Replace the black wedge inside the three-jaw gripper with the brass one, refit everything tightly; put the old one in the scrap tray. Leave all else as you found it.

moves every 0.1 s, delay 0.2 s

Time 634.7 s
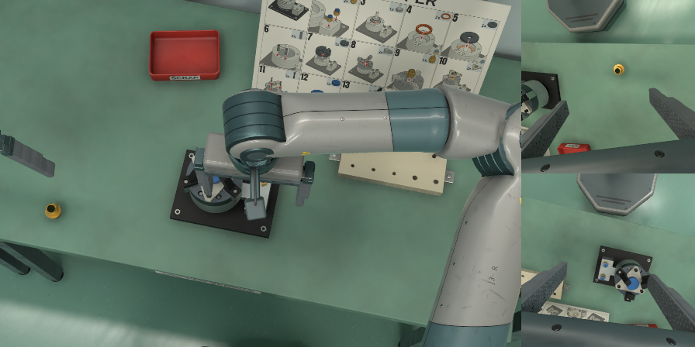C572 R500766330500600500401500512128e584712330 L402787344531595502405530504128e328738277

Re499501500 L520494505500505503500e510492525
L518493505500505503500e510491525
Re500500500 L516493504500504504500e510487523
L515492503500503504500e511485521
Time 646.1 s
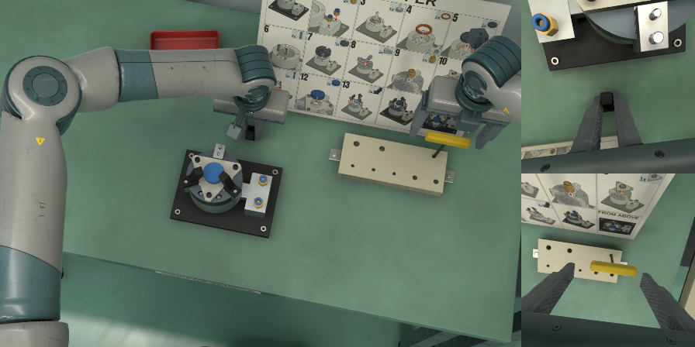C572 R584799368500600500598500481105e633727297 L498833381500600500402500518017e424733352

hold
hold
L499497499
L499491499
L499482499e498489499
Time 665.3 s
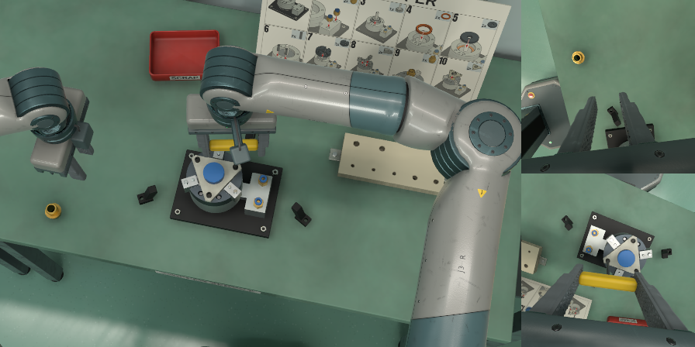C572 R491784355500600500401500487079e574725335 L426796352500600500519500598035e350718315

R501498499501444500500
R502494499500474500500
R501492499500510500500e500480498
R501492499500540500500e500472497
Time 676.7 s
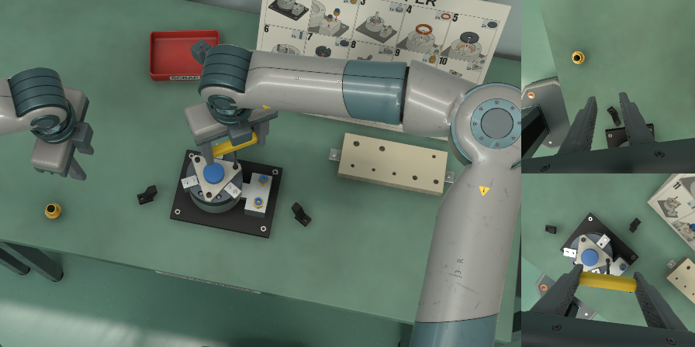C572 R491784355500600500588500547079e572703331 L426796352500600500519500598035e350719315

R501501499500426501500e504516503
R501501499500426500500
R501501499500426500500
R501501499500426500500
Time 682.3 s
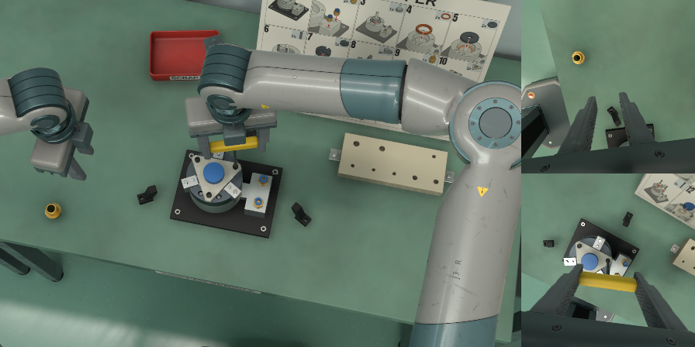C572 R491784355500600500599500515079e571700330 L426796352500600500519500598035e350719315

R502501499500426501500e504517504
R501501499500426500500
R501501499500426500500
R501501499500426500500
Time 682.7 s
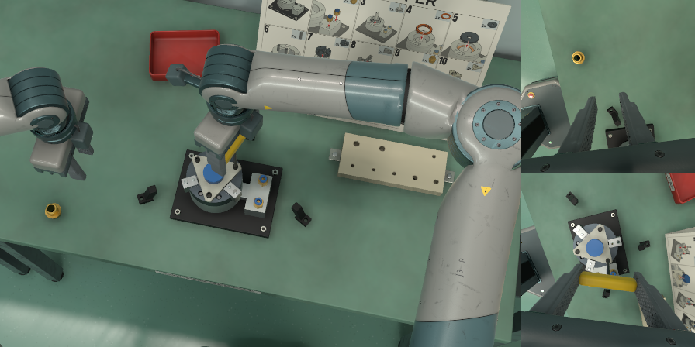C572 R492784355500600500545500589079e573706332 L426796352500600500519500598035e350719315

R501501499500426500500
R501501499500426500500
R501501499500426500500e500513503
R501501499500426500500
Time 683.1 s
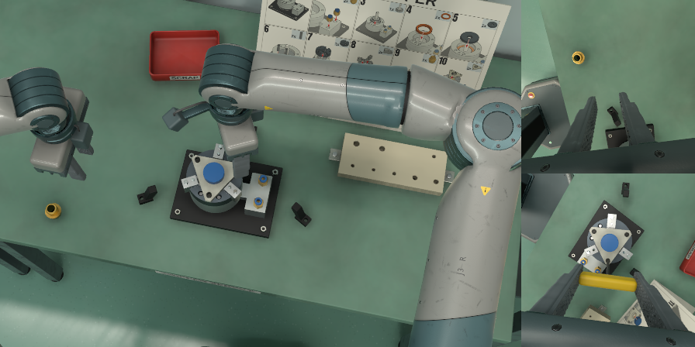C572 R491784355500600500463500593079e573711333 L426796352500600500519500598035e350719315

R501501499500426500500
R501501499500426500500
R501501499500426500500
R501501499500426500500
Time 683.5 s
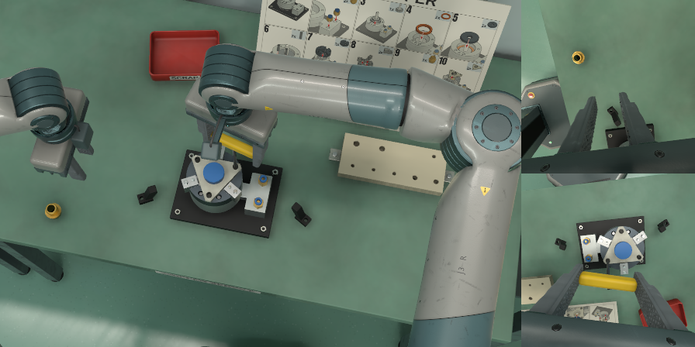C572 R491784355500600500406500533079e574715333 L426796352500600500519500598035e350718315

R501501499500426500500e499511502
R502500499500431500500
R502496499501457500500
R502493499501490500500
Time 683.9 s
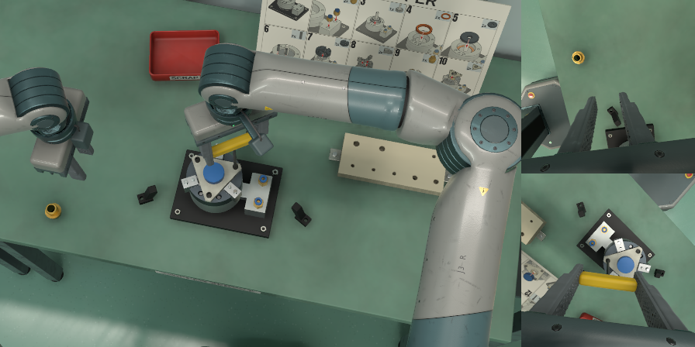C572 R491784355500600499413500451079e574719334 L426796352500600500519500598035e350719315

R502492499501526500500
R501493499500551500500
R501497498500565500500e500489498
R500499499500570500500
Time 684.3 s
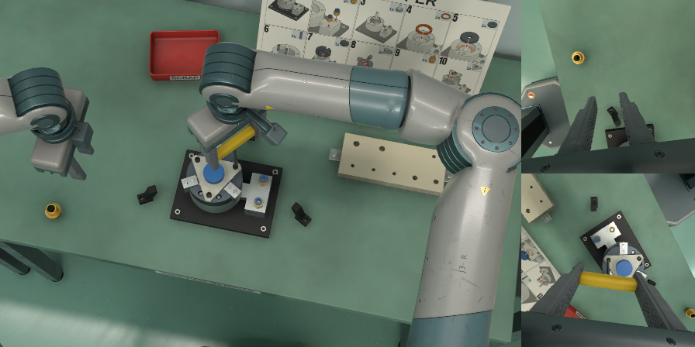C572 R492783355500600500422500438079e574719334 L426797352500600500519500598035e350719315

R501499499500571500500
R500498499500573501500
R501499499500574501500
R501499499500574501500e498488498
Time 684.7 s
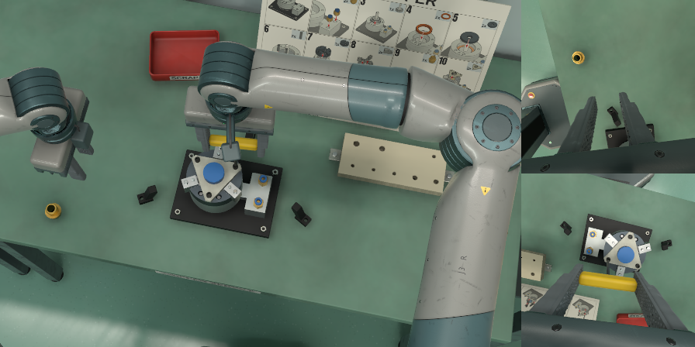C572 R492782355501600500402501521079e574715333 L426796352500600500519500598035e350719315

R501499499500574500500
R501499499500575500500
R501499499500575500500
R501499499500575500500
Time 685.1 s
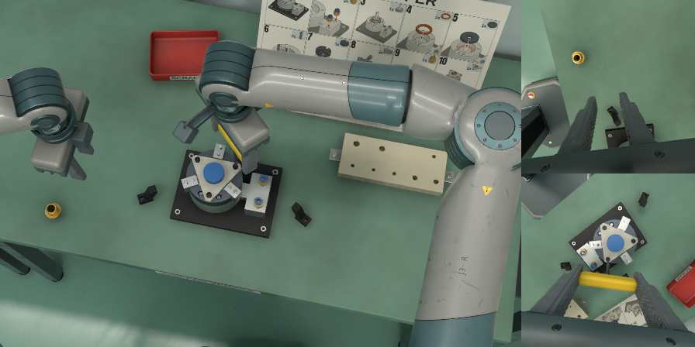C572 R492782355500600500452500588079e574711333 L426796352500600500519500598035e350719315

R501499499500574500500e497484496
R501499498500575500500
R501498499501575500500
R501498499500575500500
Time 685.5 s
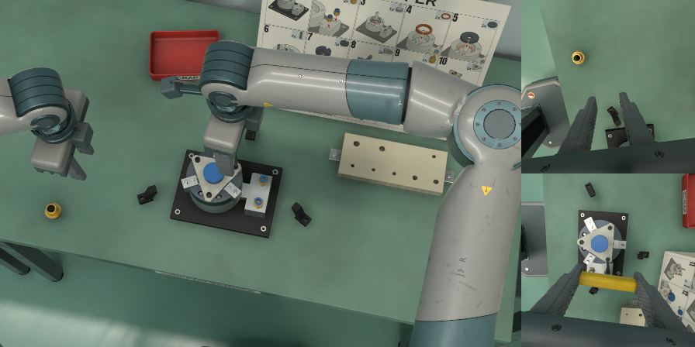C572 R492782355500600500537500593079e573706332 L426797352500600500519500598035e350719315

R501499499500574500500
R501499499500574500500
R501499498500575500500e493480494
R502499498500575500500
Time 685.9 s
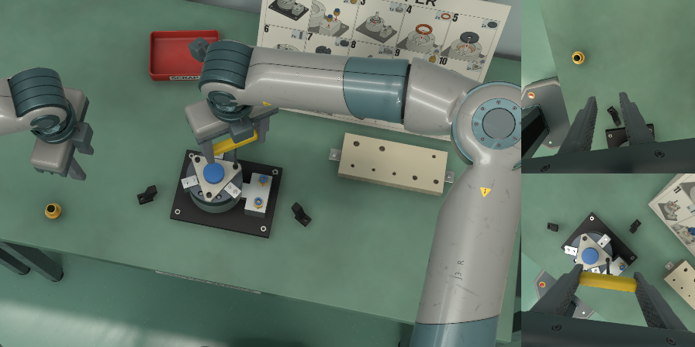C572 R492782355500600500595500531079e572700330 L426796352500600500519500598035e350719315

R502498498500575500500
R501498498500575500500
R501499499500575500500
R500499499500573500500
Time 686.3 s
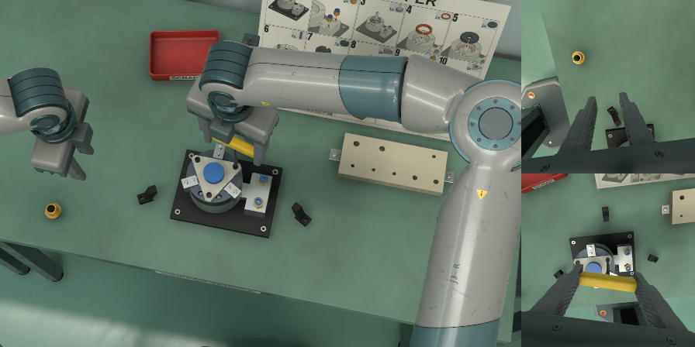C572 R492782355500600500590500457079e570693328 L426796352500600500519500598035e350719315

R501502499500555499500
R501506498500531500500
R501507498
R501505499500503500500
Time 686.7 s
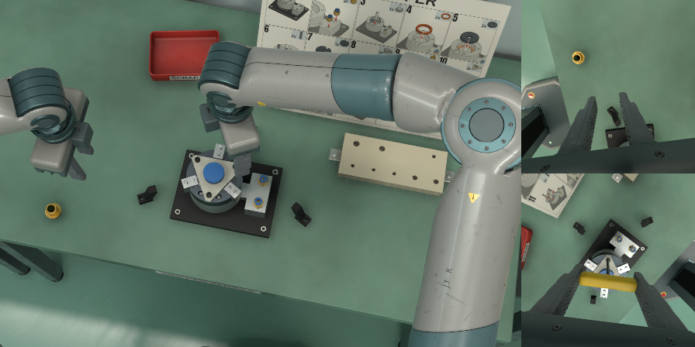C572 R492782355500600500530500404079e567686325 L426796352500600500519500598035e350719315

hold
hold
hold
R501501499500475500500
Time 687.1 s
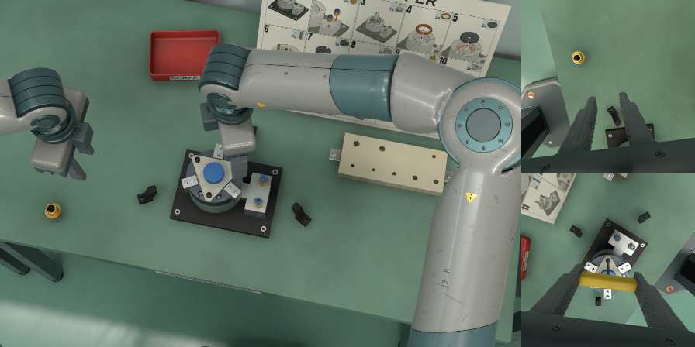C572 R492784355500600500519500402079e566686325 L426796352500600500519500598035e350719315

R501501499500450500500
R501501499500430500500e509522509
R501501499500424500500
R501501498500423501500
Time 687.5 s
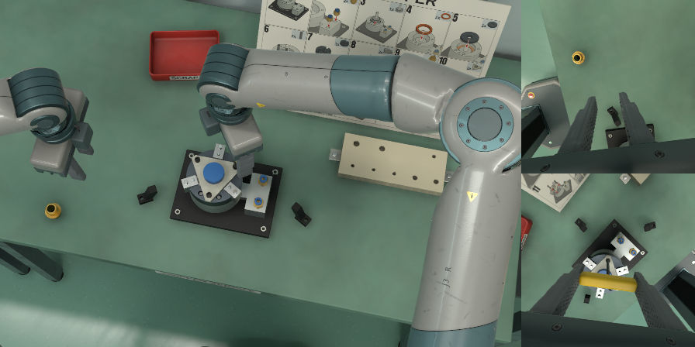C572 R491784355500600500549499413079e567688326 L426797352500600500519500598035e350719315

R502501498500423501500
R502501499500423501500
R502501499500424500500e506522507
R501501499500425500500
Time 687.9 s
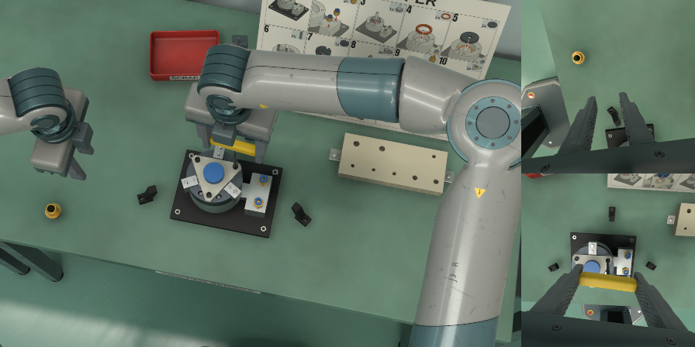C572 R492784355500600500599500483079e570695329 L426796352500600500519500598035e350719315

R501501499500426500500
R501501499500427500500
R501501499499426500500
R501501499499426500500e503517504
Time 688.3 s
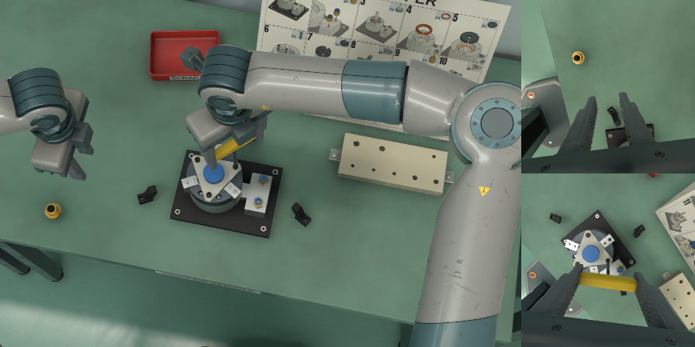C572 R491784355500600500577499564079e572702330 L426796352500600500519500598035e350719315

R501501499500426500500
R501501499500426500500
R501501499500426500500
R502501499500426500500
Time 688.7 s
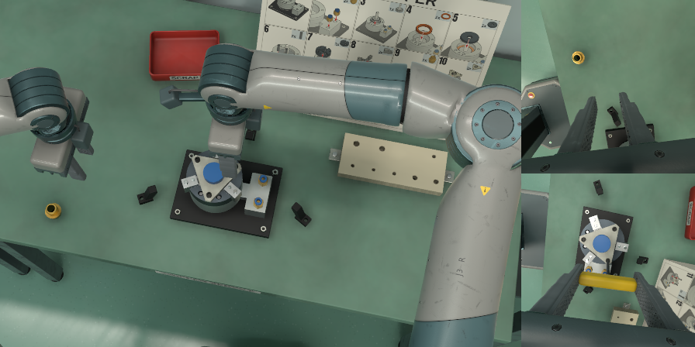C572 R491784355500600500503500600079e573707332 L426797352500600500519500598035e350719315

R502501499500426500500
R502501499500426500500e500513503
R501501499500426500500
R501501499500426500500
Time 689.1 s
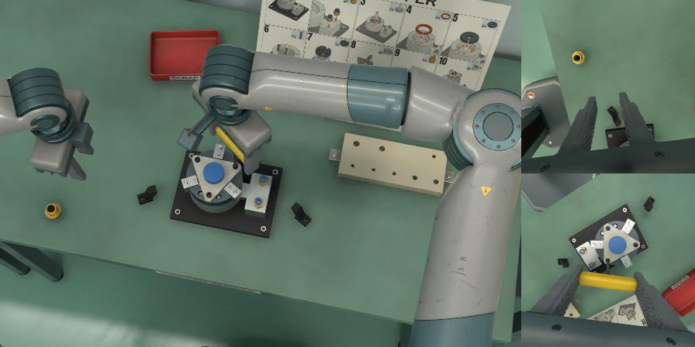C572 R491784355500600500435500576079e574712333 L426796352500600500519500598035e350719315

R501501499500426500500
R501501499500426500500
R501501499500427500500
R501500499500434500500e500507501
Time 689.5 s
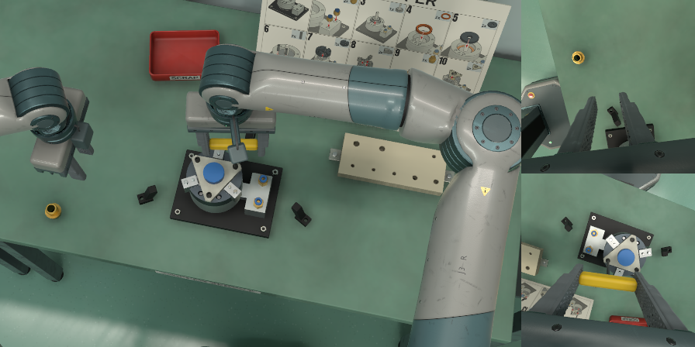C572 R491784355500600500401500490079e574716334 L426796352500600500519500598035e350719315

R501496499500461500500
R502493499500494500500
R502492499500529500500
R502493499501552500500
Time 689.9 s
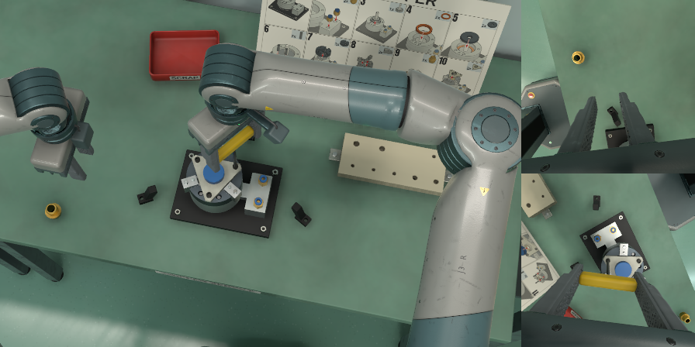C572 R491784355500600499427500432079e574718334 L426797352500600500519500598035e350719315

R501497499500566500500
R500498499500572500500
R500499499500574500500
R501499499500575500500e498488498
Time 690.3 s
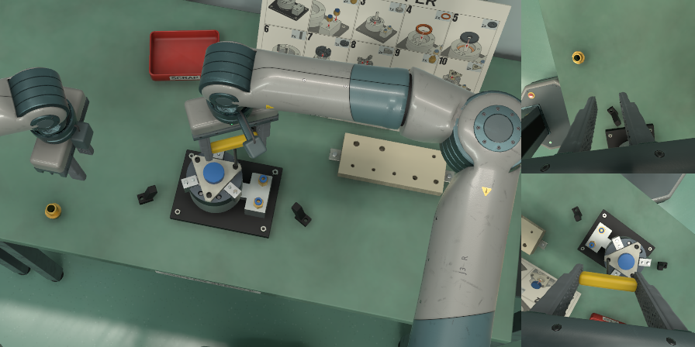C572 R492782355500600500404500473079e574716333 L426796352500600500519500598035e350719315

R501499499500575500500
R501499499500575500500
R501499499500574500500
R501499499500574500500e498486497
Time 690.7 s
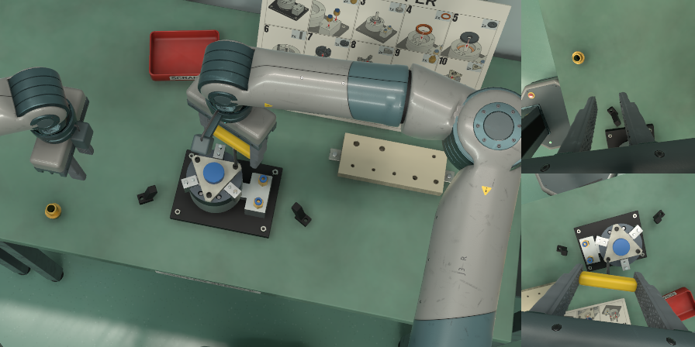C572 R492782355500600500424501565079e573711333 L426796352500600500519500598035e350719315

R501499499501574500500
R501499498501575500500
R501499498501575500500
R501499499500575501500
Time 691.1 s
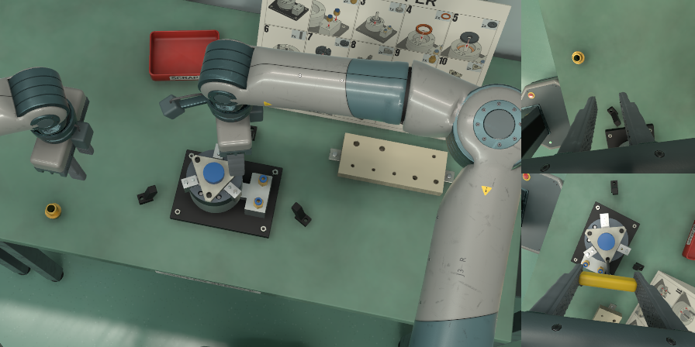C572 R492782355500600499489501599079e573707332 L426796352500600500519500598035e350719315

R501498499500575501500e496483495
R501499499500575500500
R501498499500575500500
R501499498500574500500
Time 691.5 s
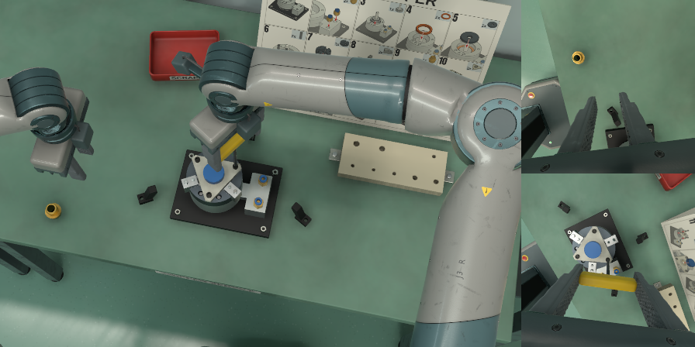C572 R492782355500600500569500572079e572702330 L426797352500600500519500598035e350719315

R501498499500574500500
R502499498500575500500e491480494
R501498499500575500500
R501499498500575500500
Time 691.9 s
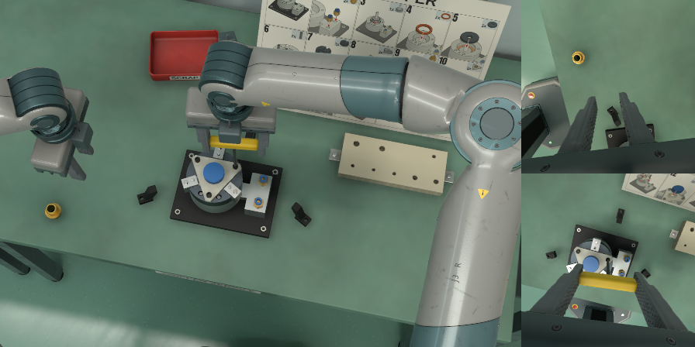C572 R492782355500600500600500493079e571695328 L426796352500600500519500598035e350719315

R501499498500574500500
R501500499500571500500e485478491
R501503499500551500500
R501506499
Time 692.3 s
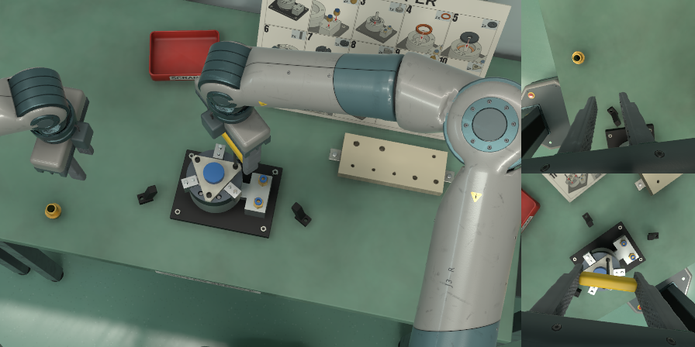C572 R492782355500600500559500419079e567687325 L426796352500600500519500598035e350719315

R501506499500509500500
hold
hold
hold
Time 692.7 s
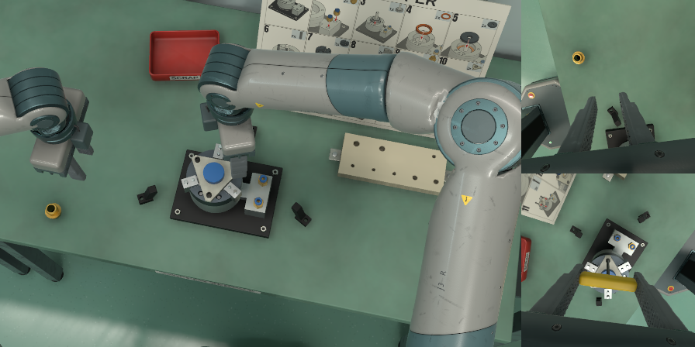C572 R492784355500600500518500402079e564683324 L426796352500600500519500598035e350719315

R501501499500475500500
R501501499500450500500
R501501499500430500500
R501501499500424500500
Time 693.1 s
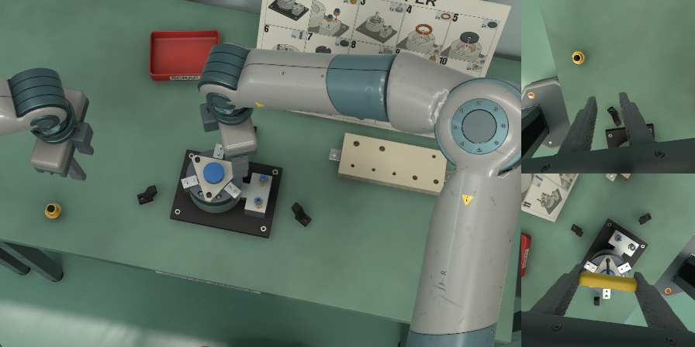C572 R492784355500600500530500405079e565684324 L426796352500600500519500598035e350719315

R501501498500423500500
R501501498500423501500e510524509
R502501498500423501500
R502501499500423501500
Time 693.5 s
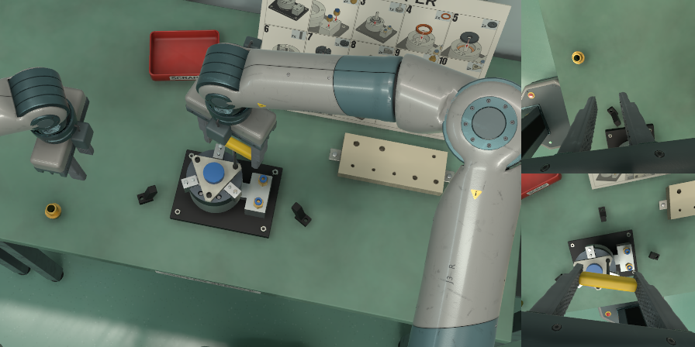C572 R491784355501600500592499460079e568692327 L426796352500600500519500598035e350719315

R501501499500424500500
R501501499500425500500
R501501499500425500500
R501501499500426500500e504520505
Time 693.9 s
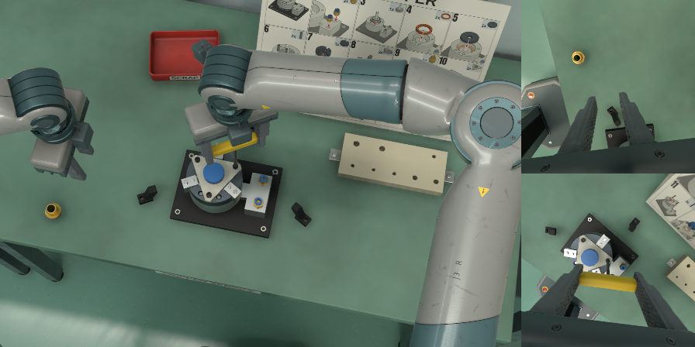C572 R491783355500600500589500546079e571699330 L426796352500600500519500598035e350718315

R502501499499426500500
R501501499500426500500
R501501499500426500500
R501501499500426500500e501516504
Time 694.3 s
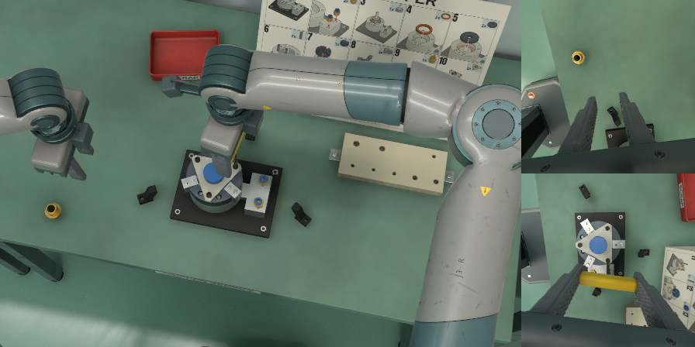C572 R491783355500600500524500597079e572705331 L426797352500600500519500598035e350719315

R501500499500426500500
R501500499500426500500
R501500499500426500500
R501501499500426500500
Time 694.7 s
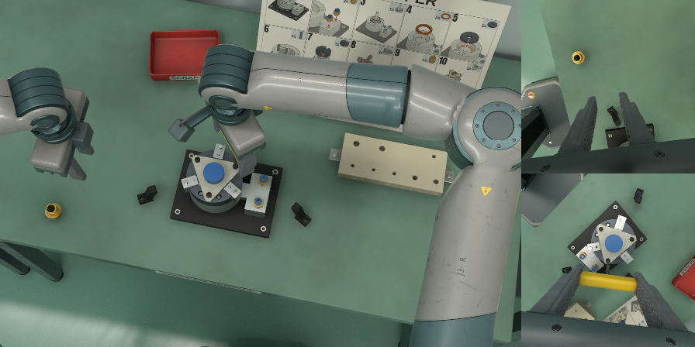C572 R491783355500600500443500582079e573710332 L426796352500600500519500598035e350719315

R501501499500426500500e500513503
R501501499500427500500
R501500499500427500500
R501500499500426500500
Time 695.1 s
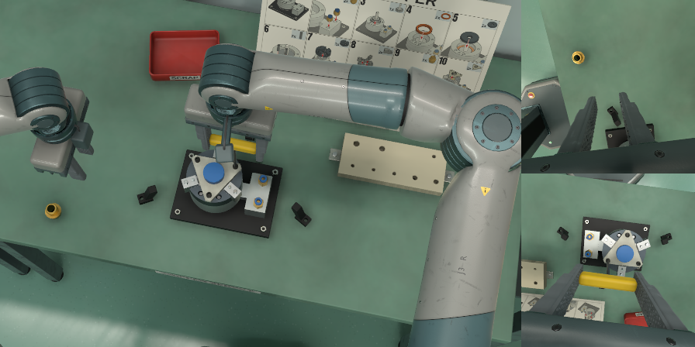C572 R491783355500600500401500511079e574714333 L426796352500600500519500598035e350719315

R501499499500435500500
R502496499500463500500
R502493499500498500500
R502492499501533500500e500490498
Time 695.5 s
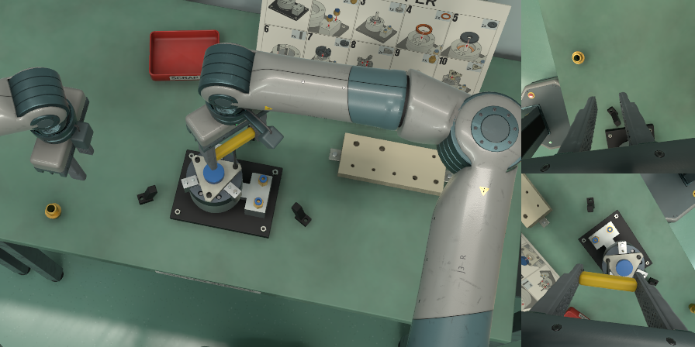C572 R491783355500600500423500437079e574718334 L426797352500600500519500598035e350719315

R502494499501555500500e499487498
R501497499500567500500e498487498
R500498499500572501500
R501499499500574501500
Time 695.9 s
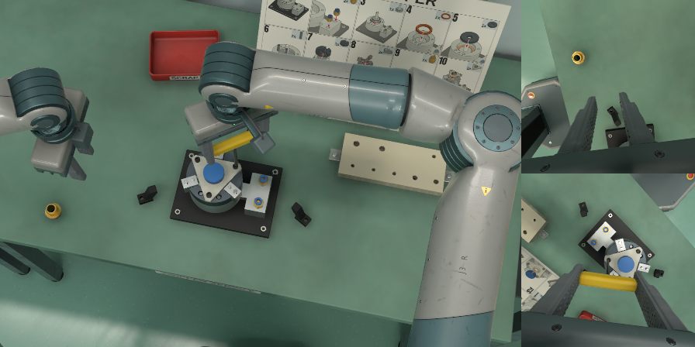C572 R492782355500600500405501468079e574716334 L426796352500600500519500598035e350719315

R501499499500575500500
R501499499500575500500
R501499499500575500500e498486497
R500499498500574500500
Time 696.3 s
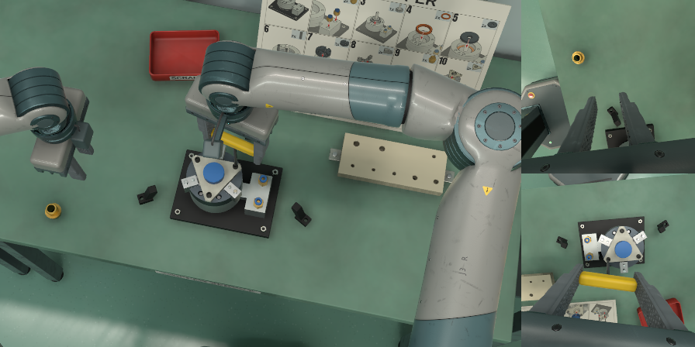C572 R492782355500600500409500541079e574712333 L426797352500600500519500598035e350719315

R501499499500574500500
R501499499500574501500
R501499499500575501500e497484496
R501499499500575500500
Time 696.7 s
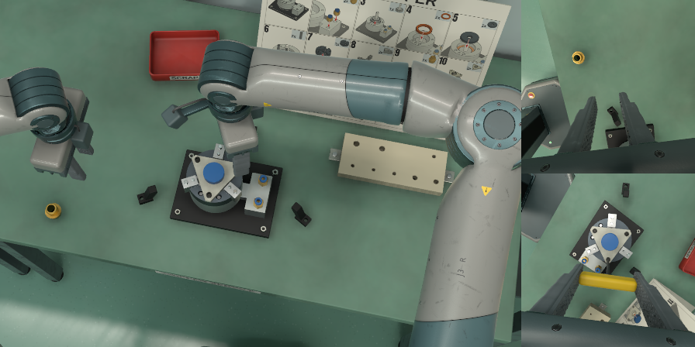C572 R492782355500600500483501599079e573707332 L426796352500600500519500598035e350719315

R501498498500575500500
R501498498500575500500
R501499498501575500500
R501499499500574500500
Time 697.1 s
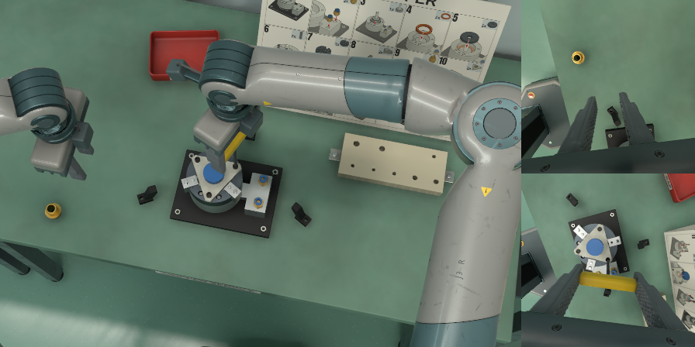C572 R492782355500600500565500576079e572701330 L426796352500600500519500598035e350719315

R501499499500574500500e491480494
R501499499500575500500
R501498499500575500500
R501499498500575500500
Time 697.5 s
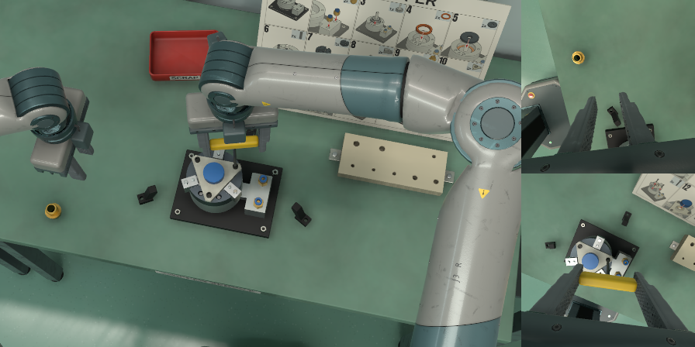C572 R492782355500600500599500511079e571695328 L426796352500600500519500598035e350719315

R501498498500575500500
R501499499500575500500
R501500499500569500500e484478491
R501503499500548500500
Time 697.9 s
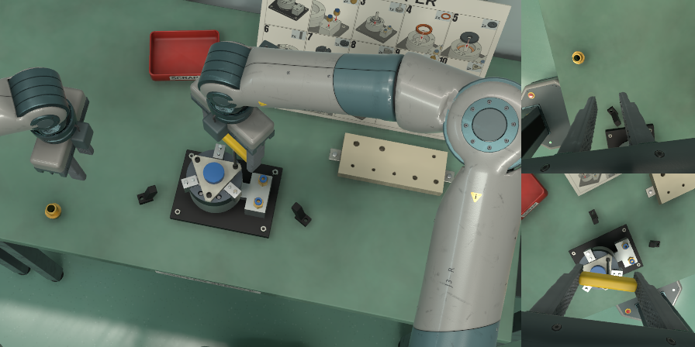C572 R492782355500600500564500423079e567687325 L426796352500600500519500598035e350719315

R501506499
R502506499500508500500
hold
hold
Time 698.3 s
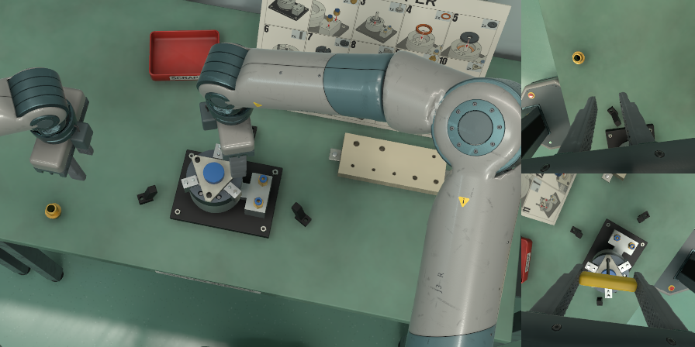C572 R492783355500600500516500401079e563681323 L426796352500600500519500598035e350719315

hold
R501501499500476499500
R501501499500453499500
R501501499500434500500
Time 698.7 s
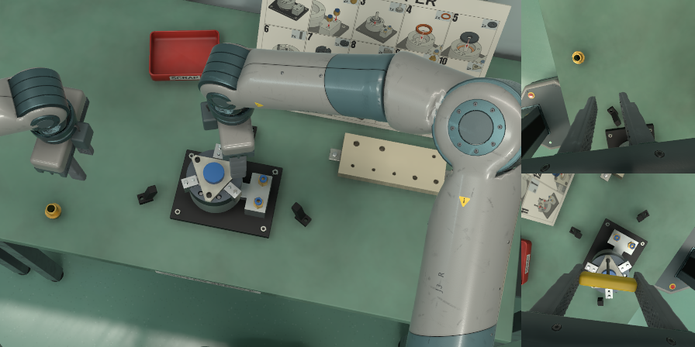C572 R492783355500600500516500401079e563681323 L426796352500600500519500598035e350719315

R502501499500429501500
R502501499500427501500
R501501499500427501500
R501501499500427500500e508522508
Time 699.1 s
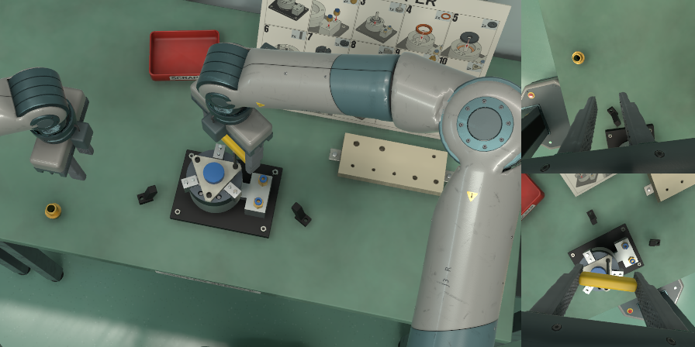C572 R492783355500600500577500436079e567688326 L426797352500600500519500598035e350719315

R501501499500427500500
R501501499500427500500
R501500499500427500500
R502501499500427500500
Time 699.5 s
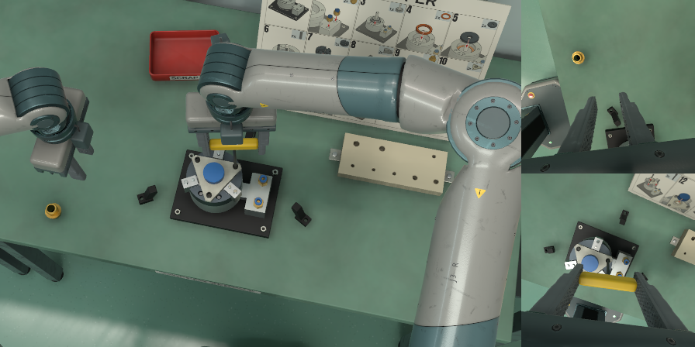C572 R491783355500600500599500514079e570695328 L426796352500600500519500598035e350719315

R502501499500427501500
R502501499500427501500e505519505
R502500499500427500500
R501500499500427500500
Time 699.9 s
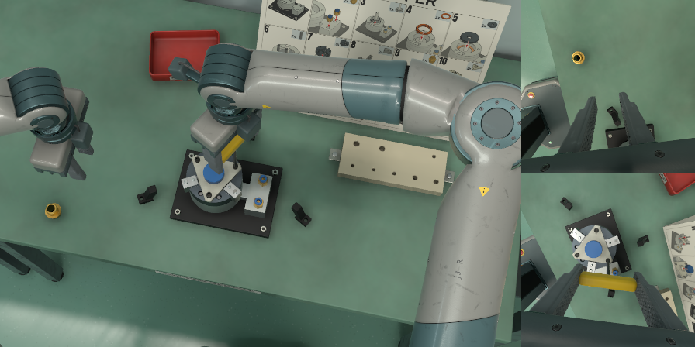C572 R491783355500600500556500583079e572701330 L426796352500600500519500598035e350719315

R501500499500427499500
R501500499500427500500
R501501499500427500500e501516504
R501501499500426500500
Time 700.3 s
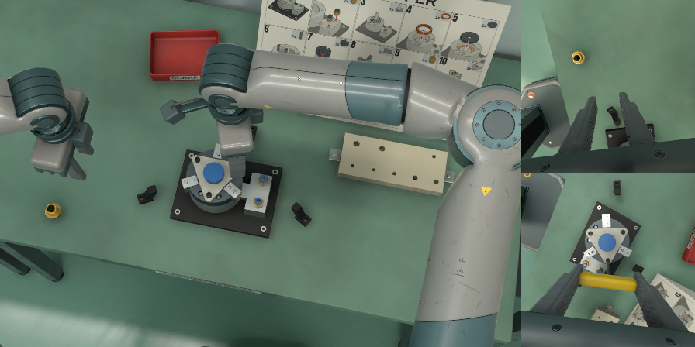C572 R491783355500600500475500597079e573707332 L426796352500600500519500598035e350719315

R501501499500426500500
R501501499500427500500
R501500499500431500500
R501498499500450500500
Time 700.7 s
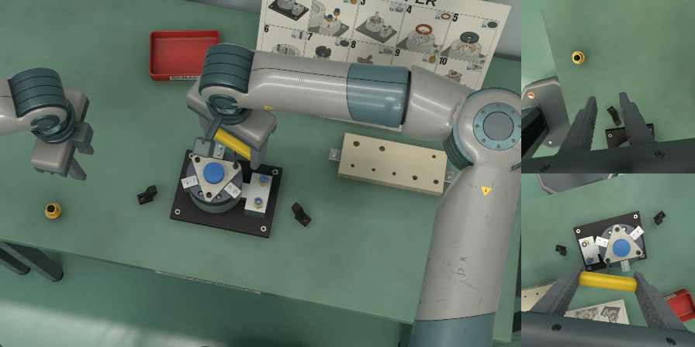C572 R491783355500600500411500546079e573711333 L426796352500600500519500598035e350719315

R501494499
R501487499500492500500
R499480499500503500500e496486498
R493477500500517500500
